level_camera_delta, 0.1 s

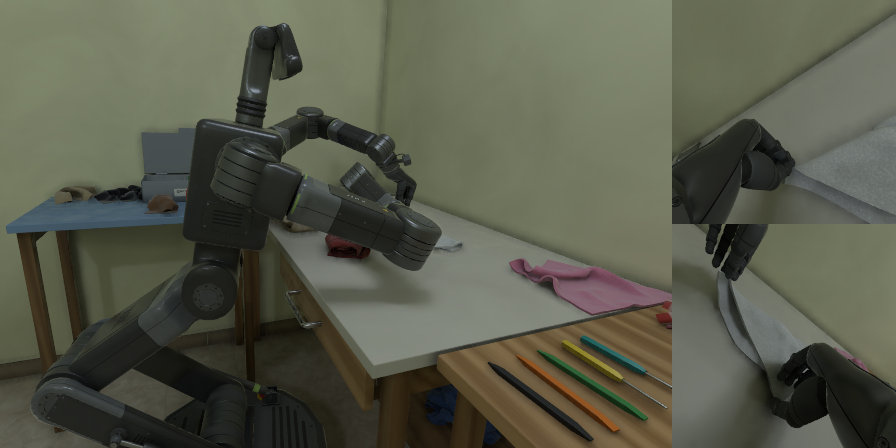R 187 318 1042, 18 98 6, 93 -19 32, 25, tips 15 27 124, 21 67 125, 4 67 125, -12 67 122, -27 69 109. L 240 275 1253, 0 100 0, -84 0 -54, 0, tips 14 -45 123, 21 -49 125, 4 -48 125, -13 -47 122, -28 -49 110. Base. Camera 1139, 1 26 96, 100 -4 0

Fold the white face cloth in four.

R500503500500500500499t500501501i499500500m500499500r500500500l500500500 L500500500500500500500t506472485i498518491m501507496r500500500l500500500 B500500500
